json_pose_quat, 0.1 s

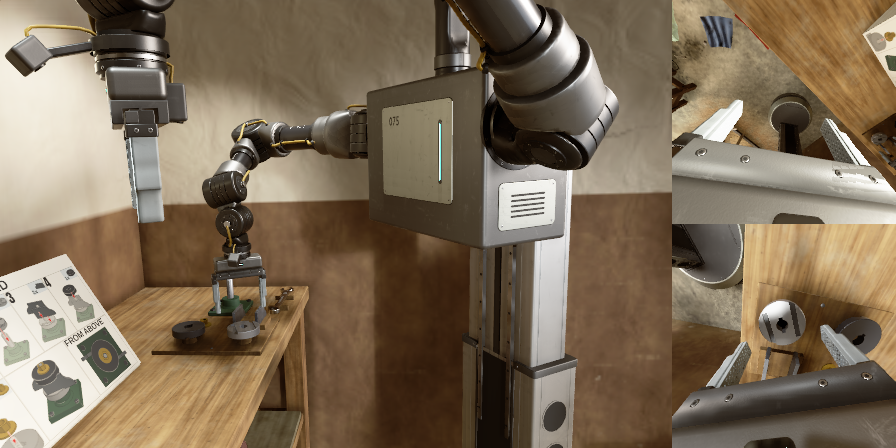R 366 -414 106, 0 0 -100, 100 -8 0, 98. L 594 219 438, 0 0 -100, 0 -100 0, 110. Base. Camera 621 732 489, -41 -90 -16, -91 42 -4
{"right": {"position": [0.366, -0.414, 0.106], "rotation": [0.001, 0.736, 0.676, -0.001], "gripper": 0.098}, "left": {"position": [0.594, 0.219, 0.438], "rotation": [0.000, 1.000, 0.000, 0.000], "gripper": 0.110}, "base": [0.000, 0.000, 0.000]}

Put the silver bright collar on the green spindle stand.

{"right": {"position": [0.366, -0.413, 0.102]}, "left": {"position": [0.594, 0.219, 0.439]}}
